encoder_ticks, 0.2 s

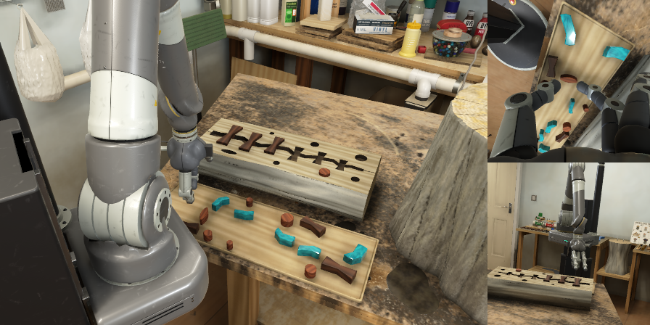R joints -48 17 4 139 -8 24 -6, 289 289 120, 4 6 -100, 60 80 7, 29, tips 0 -27 176, 30 120 161, 0 25 178, -30 124 157. Torso joints 843. Base. Camera -34 -510 794, 43 70 -57, 85 -52 0
1506,2241,2093,3624,1952,2319,1982,29,0,-27,176,30,120,161,0,25,178,-30,124,157,843,0,0,2048

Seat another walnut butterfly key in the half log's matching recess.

1457,2260,2059,3684,1974,2228,2106,29,0,-28,176,30,125,157,0,25,178,-30,125,157,842,0,0,2048
